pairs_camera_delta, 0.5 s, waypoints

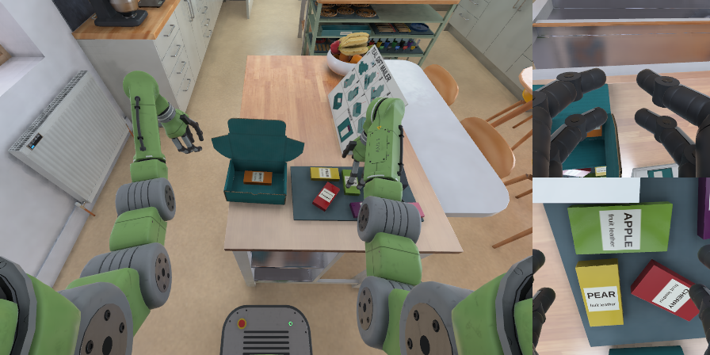R 309 -28 802, -4 58 82, -10 81 -58, 120, tips 18 -68 146, 18 68 146, -18 68 147, -18 -67 146. L -254 -121 793, 28 44 86, 0 -89 45, 23, tips 19 19 146, 18 -20 147, -18 -20 147, -18 20 147. Base. Head 0 55. Camera 738, 0 -57 -82

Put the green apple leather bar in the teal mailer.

R: position x=+15 y=+42 z=+55 rotation rx=+0.6 ry=+0.2 rz=-0.5 grip=-1 index index_x=+0 index_y=+0 index_z=+0 middle middle_x=+0 middle_y=+0 middle_z=+0 ring ring_x=+0 ring_y=+0 ring_z=+0 | L: position x=+0 y=+1 z=-1 rotation rx=+0.0 ry=+0.1 rz=+0.0 thumb thumb_x=+0 thumb_y=+0 thumb_z=+0 index index_x=+0 index_y=+0 index_z=-1 middle middle_x=+0 middle_y=+0 middle_z=-1 ring ring_x=+0 ring_y=+0 ring_z=-1 | base forward=+0 left=+0 turn_left=+0.0 | head pan=+0.1 tilt=-0.1
